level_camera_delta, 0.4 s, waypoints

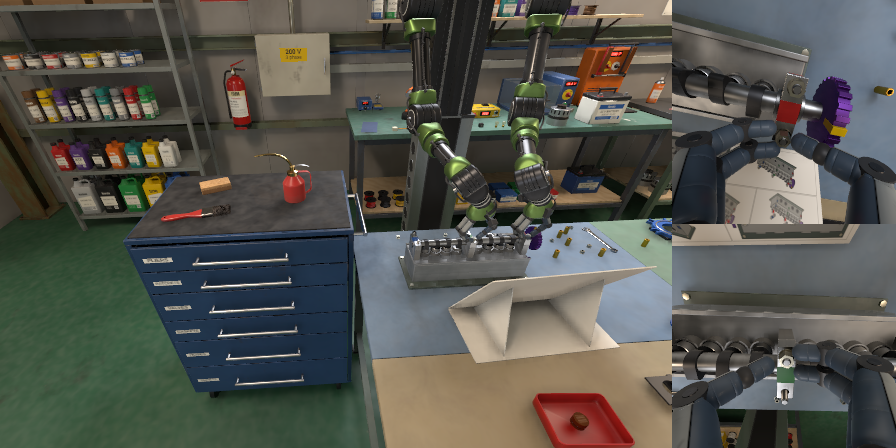R 449 647 863, 0 100 -1, -98 0 -19, 17, tips 0 -18 129, 12 16 130, -12 16 130. L 633 648 871, -1 100 -1, 98 2 19, 11, tips 0 15 128, 12 -16 130, -12 -10 129. Base. Camera 802, -1 56 83, 100 2 0

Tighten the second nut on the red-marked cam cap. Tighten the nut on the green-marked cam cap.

R499502501501380500483t500505500i500495500m500495500 L501502502501381500496t500497502i500504501m500499501 B500500500
